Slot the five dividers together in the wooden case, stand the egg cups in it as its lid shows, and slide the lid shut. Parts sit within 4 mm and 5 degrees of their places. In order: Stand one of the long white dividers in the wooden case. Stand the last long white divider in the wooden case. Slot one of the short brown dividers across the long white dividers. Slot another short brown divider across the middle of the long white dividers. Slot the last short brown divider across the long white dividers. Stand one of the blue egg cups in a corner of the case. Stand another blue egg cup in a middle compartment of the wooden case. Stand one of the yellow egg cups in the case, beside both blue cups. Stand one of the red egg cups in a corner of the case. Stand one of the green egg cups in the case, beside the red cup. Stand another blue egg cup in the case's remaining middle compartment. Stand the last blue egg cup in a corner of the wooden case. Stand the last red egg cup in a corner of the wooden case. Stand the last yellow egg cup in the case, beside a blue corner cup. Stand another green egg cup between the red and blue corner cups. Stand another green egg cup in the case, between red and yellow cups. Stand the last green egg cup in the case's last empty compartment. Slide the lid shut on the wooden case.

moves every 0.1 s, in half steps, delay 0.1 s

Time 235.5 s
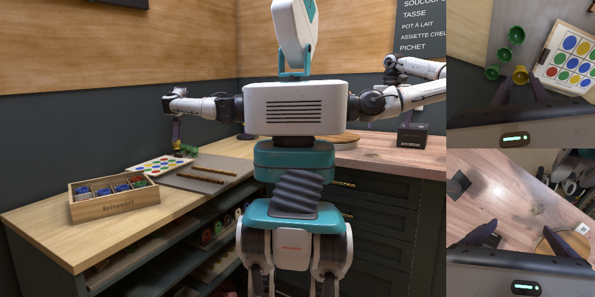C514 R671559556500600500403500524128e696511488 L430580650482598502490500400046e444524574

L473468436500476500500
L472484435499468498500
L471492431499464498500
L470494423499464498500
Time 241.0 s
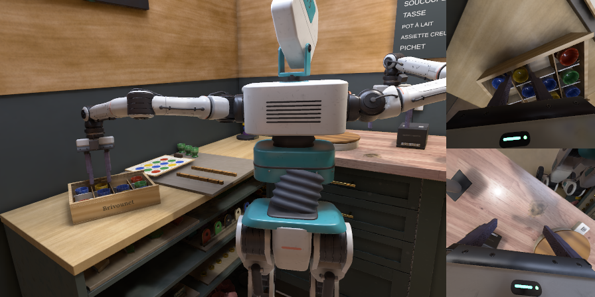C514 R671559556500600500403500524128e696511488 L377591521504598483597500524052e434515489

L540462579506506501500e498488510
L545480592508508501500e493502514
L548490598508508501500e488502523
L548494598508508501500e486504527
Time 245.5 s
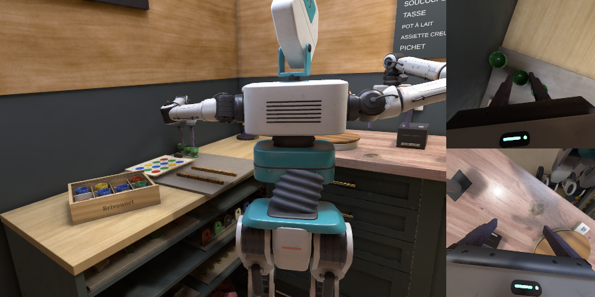C514 R671559556500600500403500524128e696511488 L445594659502598518599500490047e443534572

L500500500500500500490
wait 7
L500500503
hold
hold
hold
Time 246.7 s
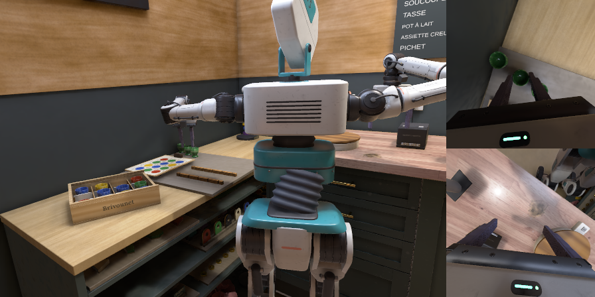C514 R671559556500600500403500524128e696511488 L445594659502598518599500490047e443534572

L500480500
L500454500
L500426497
L497410490
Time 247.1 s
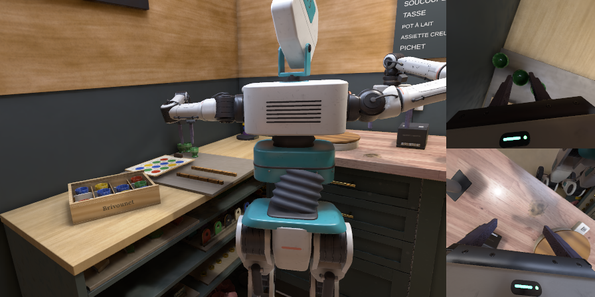C514 R671559556500600500403500524128e696511488 L445587659502598518599500490047e443533573

L482422463500504500500
L467446429499508498500
L459470410499510498500
L456486404499512498500
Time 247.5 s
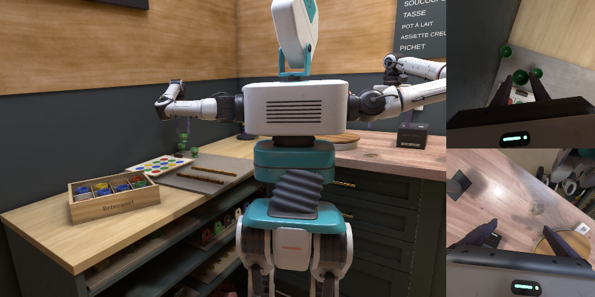C514 R671559556500600500403500524128e696511488 L440572648502598518599500486047e438528567

L455494402497514500500
L455496402497514500500
L455496402499512498500
L455496402499512498500
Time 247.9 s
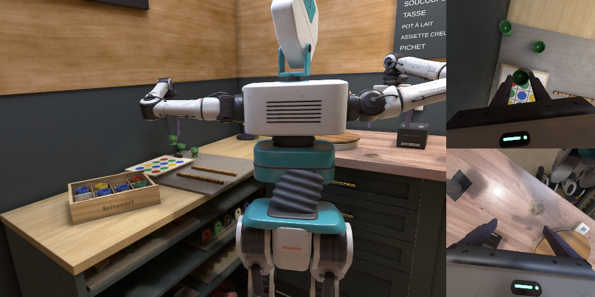C514 R671559556500600500403500524128e696511488 L430570627504598517597500476047e428525546

L457496401500512500500e488486404
L456496404500512500500e496490407
L456498404499512498500e503488409
L455498402497512500500e508490416
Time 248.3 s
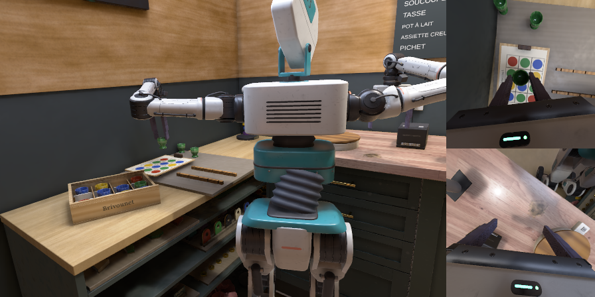C514 R671559556500600500403500524128e696511488 L420570605506598517594500467047e425521523

L455496402497512500500e511494423
L454498403500512500500e516498425
L454500403500512500500e518500431
L455498402498512501500e520500437
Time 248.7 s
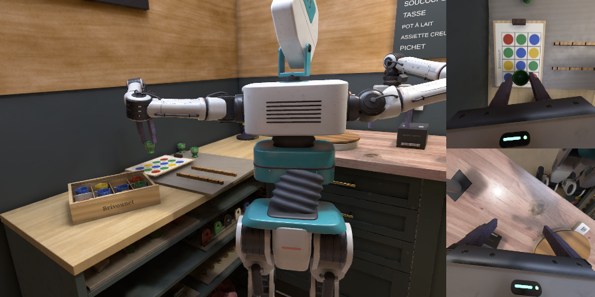C514 R671559556500600500403500524128e696511488 L409569583507598517591500458047e428519504

L456500404498512501500e523502440
L456500404499512498500e522504448
L455500402499512498500e523502452
L454502403498512501500e521504459
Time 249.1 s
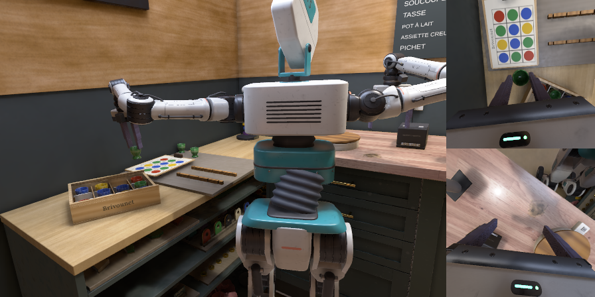C514 R671559556500600500403500524128e696511488 L399569561509598516586500450047e433520491

L454502403498512501500e519502466
L456502404498514501500e519504469
L456504404498514501500
L455506402498512501500
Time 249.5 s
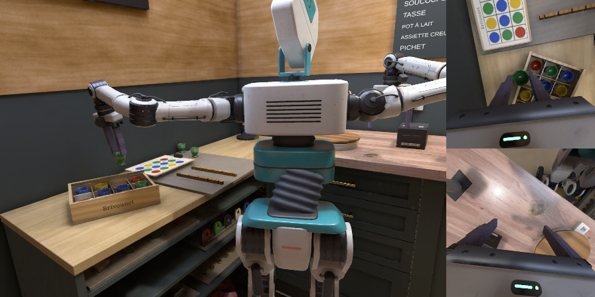C514 R671559556500600500403500524128e696511488 L389570540510598515581500441047e437521482

L454504403498512501500
L455502402498512501500
L456504404498514501500
L456506406498516501500
